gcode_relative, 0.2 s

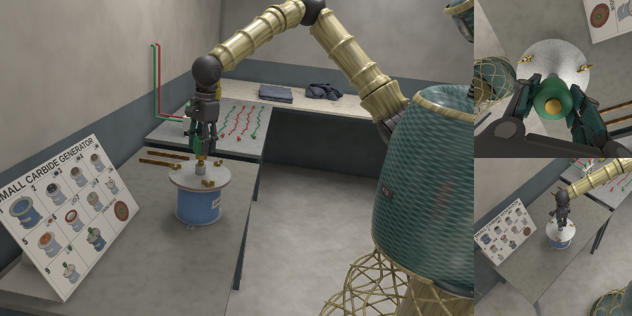R 717 -201 255, 1 0 -100, 64 -77 1, 52. Camera 699 770 660, -9 -91 -41, -99 5 10

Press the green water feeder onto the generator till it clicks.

G91 G1 X0.2 Y-0.1 Z-5.6 A0.0 B0.0 C0.0 S42.6
